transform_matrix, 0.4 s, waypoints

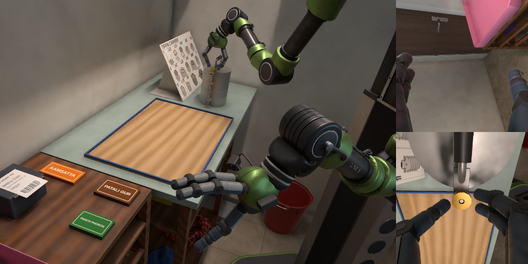R 268 -717 221, -1 0 -100, -91 41 0, 32, tips 0 -25 144, 12 24 145, -12 25 147. L 565 316 294, 92 19 -34, -33 -6 -94, 126, tips 0 75 145, 12 -74 147, -12 -74 147. Base. Camera 672 670 663, -22 -84 -49, -97 19 12
right matrix: -0.406 -0.914 -0.005 0.268 -0.914 0.406 -0.004 -0.717 0.006 0.003 -1.000 0.221; gripper: 0.032; thumb: 0.000 -0.025 0.144; index: 0.012 0.024 0.145; middle: -0.012 0.025 0.147
left matrix: 0.196 -0.331 0.923 0.565 -0.981 -0.063 0.185 0.316 -0.003 -0.942 -0.337 0.294; gripper: 0.126; thumb: 0.000 0.075 0.145; index: 0.012 -0.074 0.147; middle: -0.012 -0.074 0.147
base: 0.000 0.000 0.000

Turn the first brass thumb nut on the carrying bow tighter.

right matrix: -0.420 -0.905 0.066 0.246 -0.895 0.401 -0.193 -0.658 0.149 -0.140 -0.979 0.273; gripper: 0.045; thumb: 0.000 -0.032 0.145; index: 0.012 0.031 0.146; middle: -0.012 0.030 0.147
left matrix: 0.196 -0.331 0.923 0.565 -0.981 -0.064 0.185 0.316 -0.002 -0.942 -0.337 0.294
